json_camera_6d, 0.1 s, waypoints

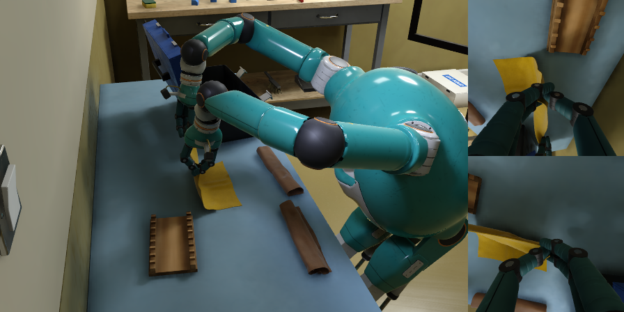R -143 -70 1415, -15 91 39, -47 -41 78, 0, tips 0 -1 144, 12 -2 146, -12 3 148. L -96 31 1236, -21 70 69, -97 -4 -25, 0, tips 0 3 144, 12 5 144, -12 -6 148. Base. Camera 788, 0 -86 -51
{"right": {"position": [-0.143, -0.070, 1.415], "rotation": [-0.872, 0.067, -0.485, -0.468, -0.408, 0.784], "gripper": 0.000, "thumb": [0.000, -0.001, 0.144], "index": [0.012, -0.002, 0.146], "middle": [-0.012, 0.003, 0.148]}, "left": {"position": [-0.096, 0.031, 1.236], "rotation": [0.150, 0.717, -0.680, -0.966, -0.040, -0.255], "gripper": 0.000, "thumb": [0.000, 0.003, 0.144], "index": [0.012, 0.005, 0.144], "middle": [-0.012, -0.006, 0.148]}, "base": [0.000, 0.000, 0.000]}

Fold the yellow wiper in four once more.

{"right": {"position": [-0.149, -0.065, 1.418], "rotation": [-0.872, 0.072, -0.485, -0.470, -0.403, 0.785], "gripper": 0.000, "thumb": [0.000, 0.016, 0.133], "index": [0.012, -0.015, 0.138], "middle": [-0.012, -0.016, 0.137]}, "left": {"position": [-0.102, 0.036, 1.237], "rotation": [0.152, 0.718, -0.679, -0.965, -0.040, -0.259], "gripper": 0.000, "thumb": [0.000, -0.017, 0.133], "index": [0.012, 0.016, 0.138], "middle": [-0.012, 0.015, 0.137]}, "base": [0.000, 0.000, 0.000]}
